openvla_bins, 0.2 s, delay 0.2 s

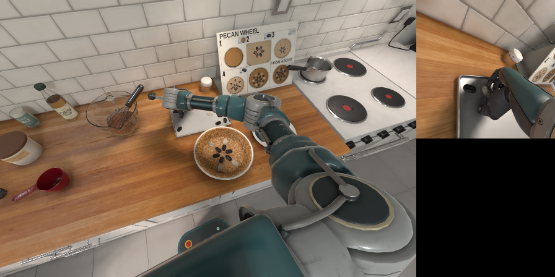R -120 -134 807, 0 52 85, 26 -82 50, 14, tips 17 27 106, 18 67 107, 6 43 74, -10 40 66, -21 39 59. Base. Head -24 58. Camera 616, 0 -52 -85

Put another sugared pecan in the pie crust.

128 128 128 128 128 128 21 128 130 128 128 126 128 128 128 128 128 128 128 128 128 128 128 128 128 128 128
